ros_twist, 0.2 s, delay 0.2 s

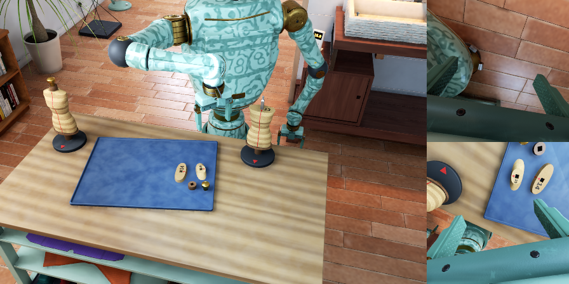R 436 -188 1050, 0 1 -100, 24 -97 -1, 99. L 12 358 462, 0 0 -100, 47 88 0, 110. Base. Camera 1453 -478 1862, -73 21 -65, 27 96 0

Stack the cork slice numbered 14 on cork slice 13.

right_twist: {linear: {x: 0.011, y: -0.160, z: -0.147}, angular: {x: 0.01, y: 0.02, z: 1.24}}
right_gripper: {position: 0.099}
left_twist: {linear: {x: 0.000, y: 0.000, z: 0.000}, angular: {x: 0.00, y: 0.00, z: 0.00}}
left_gripper: {position: 0.110}
cmd_vel: {linear: {x: 0.000, y: 0.000}, angular: {z: 0.00}}
